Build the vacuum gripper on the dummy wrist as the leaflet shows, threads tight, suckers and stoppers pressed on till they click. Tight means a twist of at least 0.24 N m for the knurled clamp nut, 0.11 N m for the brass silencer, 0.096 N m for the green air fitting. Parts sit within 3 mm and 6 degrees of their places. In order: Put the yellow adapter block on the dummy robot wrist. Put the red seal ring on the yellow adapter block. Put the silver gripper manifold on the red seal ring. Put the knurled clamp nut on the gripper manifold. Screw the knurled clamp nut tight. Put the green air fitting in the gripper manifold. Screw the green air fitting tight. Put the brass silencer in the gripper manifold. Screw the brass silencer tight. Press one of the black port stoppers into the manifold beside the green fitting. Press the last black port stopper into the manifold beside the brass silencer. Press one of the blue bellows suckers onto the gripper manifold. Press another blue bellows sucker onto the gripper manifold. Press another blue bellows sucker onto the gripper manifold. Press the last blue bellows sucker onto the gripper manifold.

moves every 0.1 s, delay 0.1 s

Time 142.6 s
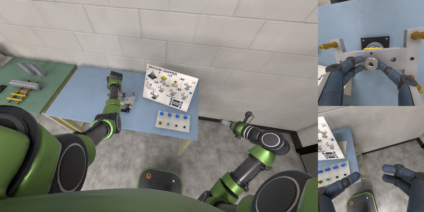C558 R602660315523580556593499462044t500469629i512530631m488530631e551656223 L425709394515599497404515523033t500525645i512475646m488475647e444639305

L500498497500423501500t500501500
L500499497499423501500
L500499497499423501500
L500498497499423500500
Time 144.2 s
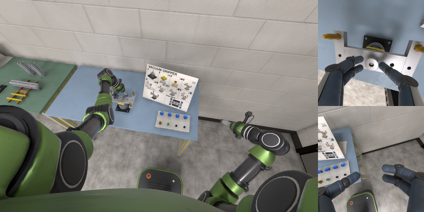C558 R602660315523580556593499462044t500469629i512530631m488530631e551656223 L426708394485599500599515501034t500526645i512475646m488475647e436632312

L501499500501423499500
L500499500501423500500
L500499500501423500500
L500500500501427500500
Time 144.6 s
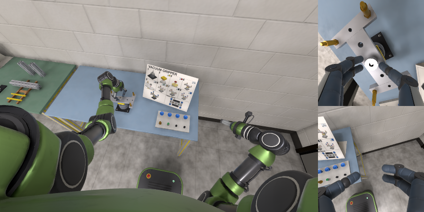C558 R602660315523580556593499462044t500469629i512530631m488530631e551656223 L426708394490599488565515575034t500526645i512475646m488475647e438639304

L500502501502438500500
L500503501502454500500t500496500i500504500m500505500
L500502500502472500500
L500501499t500496500i500504500m500505500
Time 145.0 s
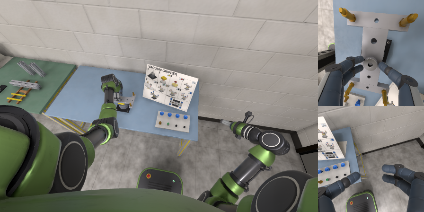C558 R602660315523580556593499462044t500469629i512530631m488530631e551656223 L425709395499599486506514599031t500525645i512476646m488477647e440642301

Lt500496500i500504500m500501500
Lt500496500i500504500
Lt500498500i500501500m500503499
Lt500488495i500509497m500512496
Lt500480491i500515494m500518493
L501499499500504500500i500516494m500518494
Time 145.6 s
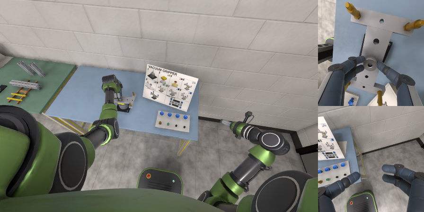C558 R602660315523580556593499462044t500469629i512530631m488530631e551656223 L425710395500599487498513599025t500521645i512479647m488478647e441642300

L501499499500515500500
L502499498500531500500m500518494
L502499498500549500500
L502499498500564500500t500482493
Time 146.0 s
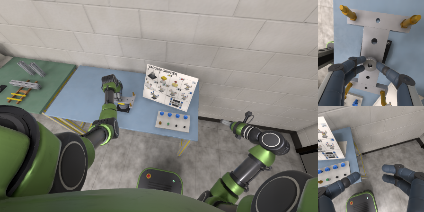C558 R602660315523580556593499462044t500469629i512530631m488530631e551656223 L426710395498599486511514598022t500519644i512481646m488479646e441642300

L502499497500572500500t500479491i500517494m500519493
L502499497500576500500t500476489i500518493m500521492
L502499497500577499500t500473487i500520492m500523491
L501499496500578499500
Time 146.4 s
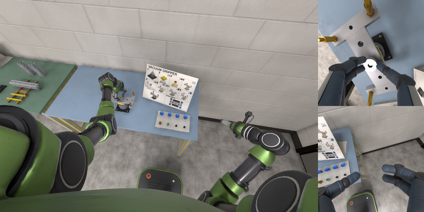C558 R602660314523580556593499462044t500469629i512530631m488530631e551656223 L426710394488599491573515566022t500520644i512482646m488480646e438639304

L500499496500578499500
L500499496499578499500t500474488
L499499496499577500500
L498498496499577500500
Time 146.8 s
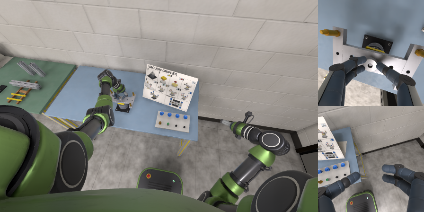C558 R602660315523580556593499462044t500469629i512530631m488530631e551656223 L426710394485599503598515488021t500520644i512482646m488480646e435632312

L497498497499577500500
L497498497499577501500
L496498498499577501500
L496499498499578501500
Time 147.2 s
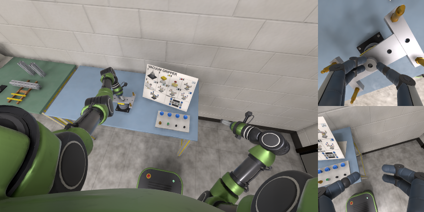C558 R602660315523580556593499462044t500469629i512530631m488530631e551656223 L426710394492599513557515419021t500520644i512482646m488480646e436624321

L496498499499578502500
L496498500499578502500
L496499501500578502500
L496499501500577502500
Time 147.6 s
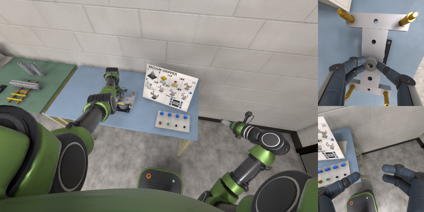C558 R602660315523580556593499462044t500469629i512530631m488530631e551656223 L426710394505599514477515404021t500520644i512482646m488480646e439623322

L497499502501578502500
L497498502501578502500
L498498503501578502500
L499498503501578502500
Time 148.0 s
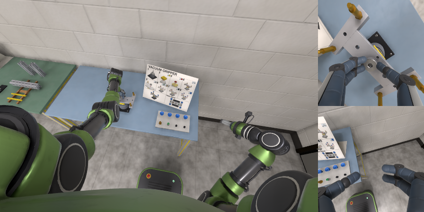C558 R602660315523580556593499462044t500469629i512530631m488530631e551656223 L425710394514599506413516454021t500520644i512482646m488480646e443631315

L500499503502578502500
L500499503502578501500
L501498502502577501500
L501498502502573501500
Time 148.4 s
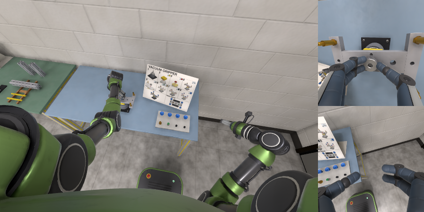C558 R602660315523580556593499462044t500469629i512530631m488530631e552656223 L425710394514599494408516535021t500520644i512482646m488480646e444638306

L502498502503562501500
L502498501503547501500
L501498501502528500500
hold
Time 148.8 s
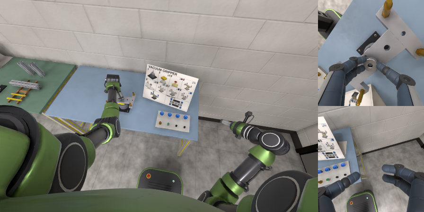C558 R602660315523580556593499462044t500469629i512530631m488530631e551656223 L425710394506599487453515587021t500520644i512482646m488480646e443642301

hold
hold
hold
L501498500501500500500t500478490i500517493m500520492
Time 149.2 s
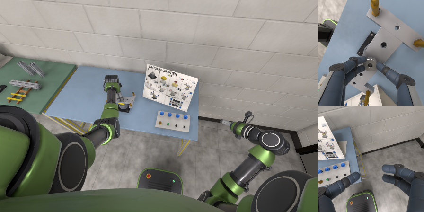C558 R602660315523580556593499462044t500469629i512530631m488530631e551656223 L425710395505599487464514592021t500519644i512482646m488480646e442642301

Lt500490497i500507498m500509498
Lt500501500i500499500m500499500
Lt500502500i500498500m500498500
Lt500503500i500498500m500497500
Lt500502500i500498500
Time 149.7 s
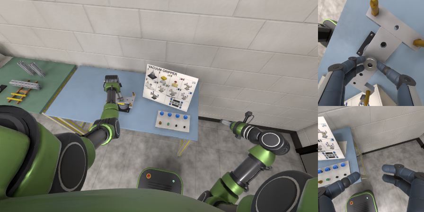C558 R602660315523580556593499462044t500469629i512530631m488530631e551656223 L425710395505599487465514593025t500521644i512480646m488478647e442642300

Lt500502500
Lt500501500
L500499499500499500500i500500499
L500498498500490500500t500499500
L500496498500478500500i500501499
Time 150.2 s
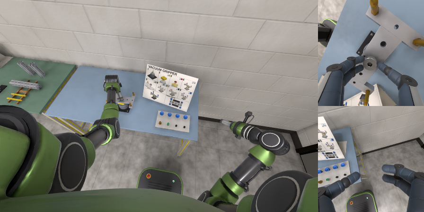C558 R602660315523580556593499462044t500469629i512530631m488530631e551656223 L425710395505599488464513592030t500524644i512477646m488476647e442642300

L499495498500459500500
L499495498500443500500t500501501i500498501m500499500
L499496498500431500500t500503501
L499498498500425500500
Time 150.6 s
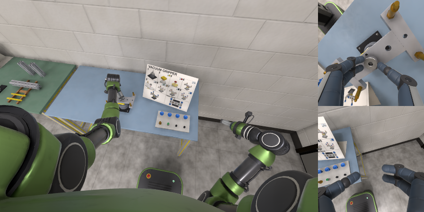C558 R602660315523580556593499462044t500469629i512530631m488530631e551656223 L425709394510599490434514574029t500523645i512477645m488476647e443641302

L499498498500422501500
L499498498500421501500i500499500
L499498498500421501500
L499498497499422501500t500501500
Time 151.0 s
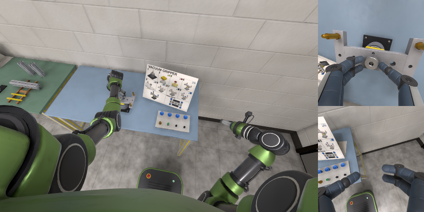C558 R602660315523580556593499462044t500469629i512530631m488530631e551656223 L426709394515599500401515501033t500526645i512476646m488475647e444636308

L500498497499422500500m500499500
L501498497499422500500
L501498497499422500500
L501498497499422500500
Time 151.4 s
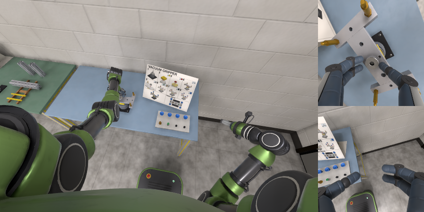C558 R602660315523580556593499462044t500469629i512530631m488530631e551656223 L426709394510599512435516426035t500527645i512475646m488475647e442628317

L501498497499422499500
L502498497499422499500
L501498498499422499500
L501498498499422499500
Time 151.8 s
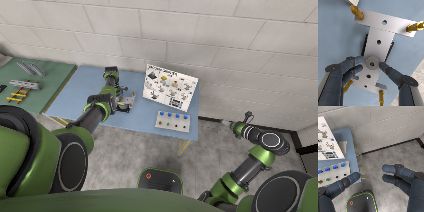C558 R602660314523580556593499462044t500469629i512530631m488530631e551656223 L426709394498599515513516402035t500527645i512475646m488474647e438623321

L502498499500422499500
L502499499500422499500
L502499499500422498500
L501499499500422498500
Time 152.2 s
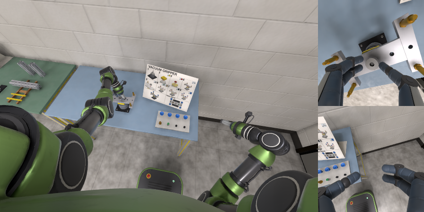C558 R602660314523580556593499462044t500469629i512530631m488530631e551656223 L426708394487599508583516446035t500527645i512475646m488474647e436627317

L501499499501422498500
L501500500501422499500
L501502500501431499500
L501504500501444499500t500498500i500502500m500503500
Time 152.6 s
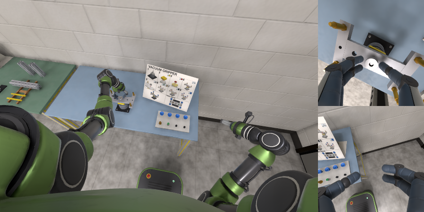C558 R602660315523580556593499462044t500469629i512530631m488530631e551656223 L426709394486599496595515527035t500527645i512475646m488474647e436635309

L501504500501463499500t500495500i500504500m500506500
hold
Lt500495500i500504500m500506500
Lt500495500i500504500m500501499
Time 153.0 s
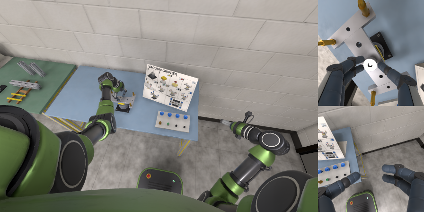C558 R602660315523580556593499462044t500469629i512530631m488530631e551656223 L426710395490599490570514570028t500523645i512478646m488478647e438639304

Lt500500501i500501500m500501499
Lt500492497i500506498m500509497
Lt500481492i500514495m500518494
Lt500479490i500516494m500519493
L500499498500509500500m500519494
L501498498500522500500t500481492
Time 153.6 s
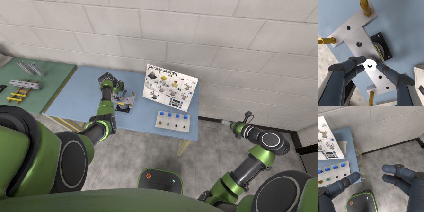C558 R602660315523580556593499462044t500469629i512530631m488530631e551656223 L426710395491599490569513571023t500519645i512480646m488479647e438639304

L501498497500541501500
L501498497500557501500
L500499496500569500500t500480492i500516495m500519493
L500499496500575500500t500477490i500518494m500521492
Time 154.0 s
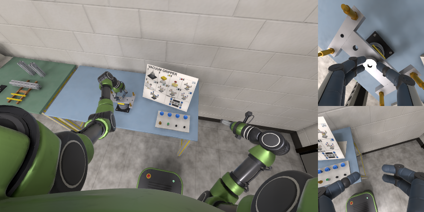C558 R602660314523580556593499462044t500469629i512530631m488530631e551656223 L426710394487599493585514550022t500520644i512481646m488479647e437637307

L499498496500577499500t500474488i500519493m500524491
L499498497499578499500t500473487i500520492m500524490
L498498497499578500500i500519492
L498498497499578500500
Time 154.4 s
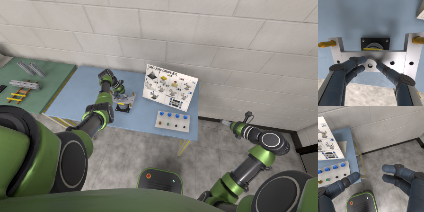C558 R602660315523580556593499462044t500469629i512530631m488530631e551656223 L426710394486599507592515464022t500520644i512482646m488480647e435629315

L497498497499578501500
L496498498499578501500
L496498499499578501500
L496498500499578501500
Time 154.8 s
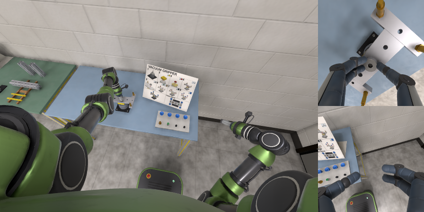C558 R602660315523580556593499462044t500469629i512530631m488530631e551656223 L426710394494599514543515411021t500520644i512483646m488480647e437622322

L496498500500578501500
L496498501500578502500
L496498502501578502500
L497498503501578502500
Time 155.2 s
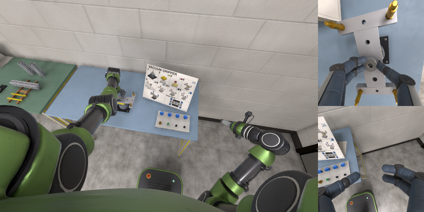C558 R602660315523580556593499462044t500469629i512530631m488530631e551656223 L426710394508599513452515414022t500520644i512482646m488480647e440625320

L498498503501578502500
L498498503501578502500
L499498503501579502500
L500498503502579501500
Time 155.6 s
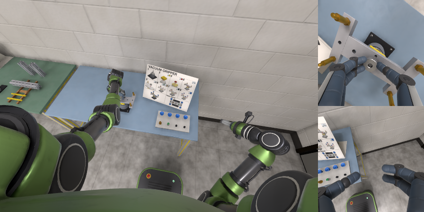C558 R602660315523580556593499462044t500469629i512530631m488530631e551656223 L425710394515599502403515479022t500520644i512482646m488480647e443633312

L501498503502579501500
L502498503502577500500
L502498503502568501500
L502498502503556500500
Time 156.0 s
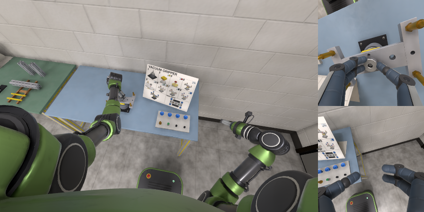C558 R602660315523580556593499462044t500469629i512530631m488530631e552656223 L425710394512599490421516559022t500520644i512482646m488480647e444640304

L502498502503538500500
Lt500474488i500518493m500523491
Lt500480492i500513495m500519493
Lt500477490i500516494m500521492
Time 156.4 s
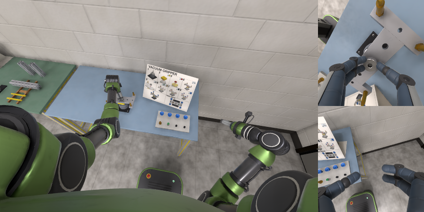C558 R602660315523580556593499462044t500469629i512530631m488530631e551656223 L425710395506599487459514590022t500520644i512482646m488480647e442642301

Lt500474488i500519492m500523491
Lt500473487i500520492m500524490
Lt500483494i500512496m500515495
Lt500497499i500502499m500503499
Lt500501500i500499500m500499500
Lt500503500i500498500m500498500
Lt500504500i500497500m500497500
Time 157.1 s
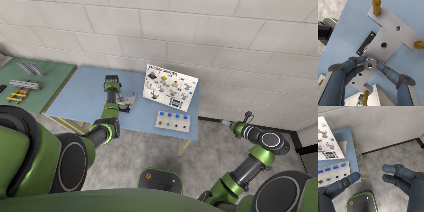C558 R602660315523580556593499462044t500469629i512530631m488530631e551656223 L425710395505599487462514591025t500521645i512480646m488478647e442642301

hold
Lt500501500
hold
L500498498500496500500
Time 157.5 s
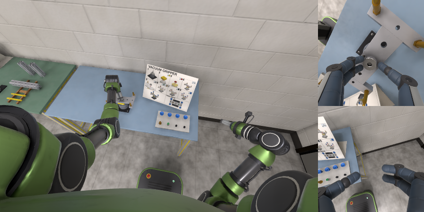C558 R602660315523580556593499462044t500469629i512530631m488530631e551656223 L425710395506599488461514591031t500524645i512476646m488475647e442642301

L500496498500486500500i500500499
L500494498500472500500
L499495498500456500500m500499500
L499496498500443500500t500501501i500499501
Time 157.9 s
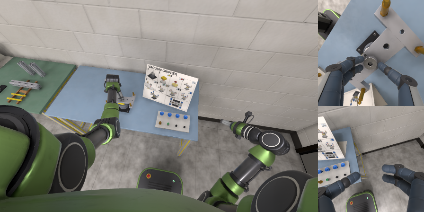C558 R602660315523580556593499462044t500469629i512530631m488530631e551656223 L425709395508599489446514583031t500524645i512476646m488475647e443642301

L499498498500435500500t500502501
L499498498500431501500i500499501
L498498498500430501500i500499500
L499498498500430502500t500501500
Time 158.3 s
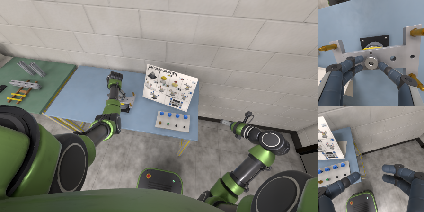C558 R602660315523580556593499462044t500469629i512530631m488530631e551656223 L425709394514599496405515529033t500525646i512475647m488474647e444639305

L500499498499430503500
L500500498498434505500
L500503498497444506500
L500505498496458506500t500495500i500505500m500506499
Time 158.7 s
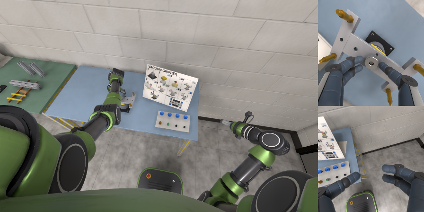C558 R602660315523580556593499462044t500469629i512530631m488530631e551656223 L425709394511599506411512456035t500526646i512475646m488474647e444632314

L500503498497475504500
Lt500495500m500506500
Lt500500499i500505500m500505500
Lt500501500i500500501m500505500
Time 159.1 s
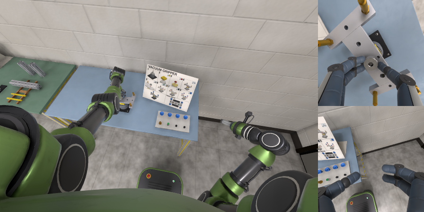C558 R602660314523580556593499462044t500469629i512530631m488530631e551656223 L425711394505600505427507432026t500523646i512478647m488480647e443623322

L501499498i500499500m500505500
Lt500497499i500503499m500502499
Lt500485495i500512496m500510496
Lt500480492i500516494m500514494
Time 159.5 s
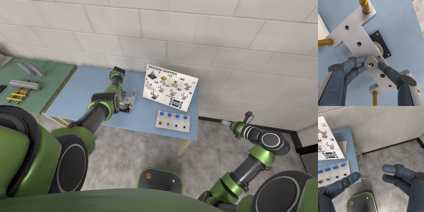C558 R602660314523580556593499462044t500469629i512530631m488530631e551656223 L425710394505600505427507432025t500523645i512479647m488482647e443622323

Lm500515495
L500498498500503500500t500481492i500515494m500515494
L500498498500511500500
L500498498500523500500
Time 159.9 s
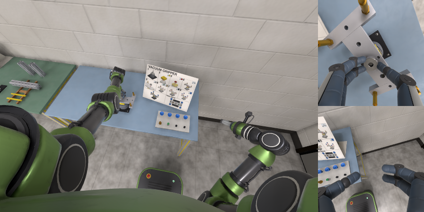C558 R602660314523580556593499462044t500469629i512530631m488530631e551656223 L425711394505600505426507433022t500521644i512481646m488483646e443622323

L500498499500537500500t500482493
L500498499500548501500
L500498499500554501500t500480492i500517494m500516493
L500498499501557501500t500482493i500516494m500515494
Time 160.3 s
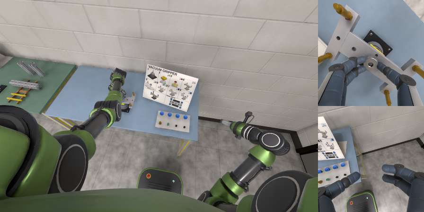C558 R602660314523580556593499462044t500469629i512530631m488530631e551656223 L425711394507600502406507467022t500521644i512481646m488483646e445629316

L500498499501558501500t500479491i500518493m500517493
L500498499501556501500t500476490i500520492m500520492
L499498499501551501500t500474488i500522491m500522491
L499498499501543501500
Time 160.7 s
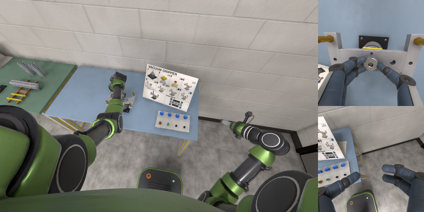C558 R602660314523580556593499462044t500469629i512530631m488530631e551656223 L425711394507600499402507521021t500521644i512481646m488483646e446638306

L499498499501536501500
L499498499501530500500
L498498499501525500500
L498498499501522500500
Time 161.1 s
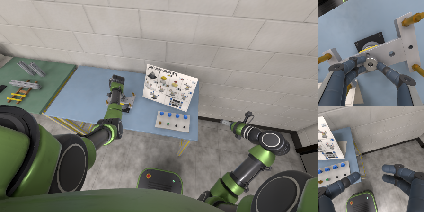C558 R602660314523580556593499462044t500469629i512530631m488530631e551656223 L425711394505600496422506563021t500520644i512481646m488483646e445642300

L498498499500520500500
L498498499500519500500
L498498499500518500500
L498498499501516500500
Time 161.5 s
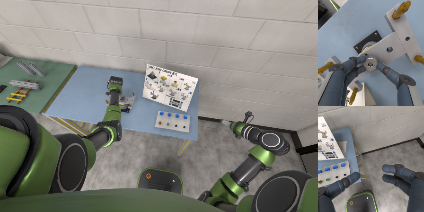C558 R602660314523580556593499462044t500469629i512530631m488530631e551656223 L425711394504600495438506578021t500520644i512481646m488483646e444644298

L497498499501511500500
hold
L497498499
hold
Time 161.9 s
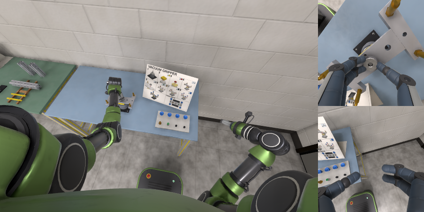C558 R602660314523580556593499462044t500469629i512530631m488530631e551656223 L425711394503600495446506584021t500520644i512480646m488484646e444644297

hold
L497498499500502500500
L497498499500504500500
L497498499500505500500
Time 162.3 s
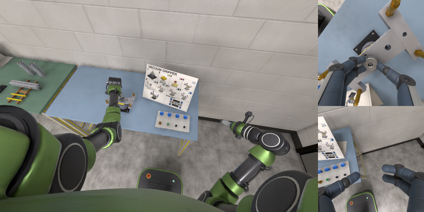C558 R602660314523580556593499462044t500469629i512530631m488530631e551656223 L425711394503600495447506585021t500520644i512480646m488483646e444644296

L497498499500505500500
L497498499500505500500i500524490
L497498499500505500500
L497498499500505500500
